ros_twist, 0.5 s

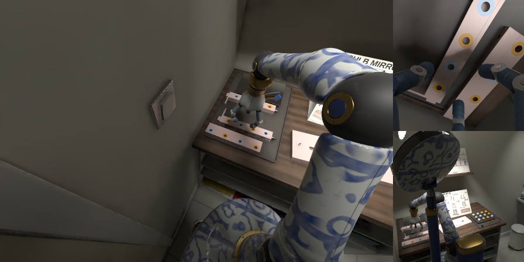R 493 197 90, 0 0 -100, -100 -1 0, 64, tips 0 -44 146, 33 19 146, -33 19 146. Base. Head 26 55. Camera 5 183 641, 51 25 -82, 44 -90 0

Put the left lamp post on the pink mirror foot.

twist: {linear: {x: 0.002, y: 0.003, z: -0.003}, angular: {x: 0.00, y: 0.01, z: 0.00}}
gripper: {position: 0.072}
thumb: {thumb_x: 0.000, thumb_y: -0.012, thumb_z: 0.003}
index: {index_x: 0.021, index_y: 0.011, index_z: 0.004}
middle: {middle_x: -0.021, middle_y: 0.011, middle_z: 0.004}
cmd_vel: {linear: {x: 0.000, y: 0.000}, angular: {z: 0.000}}
head: {pan: 0.00, tilt: 0.00}
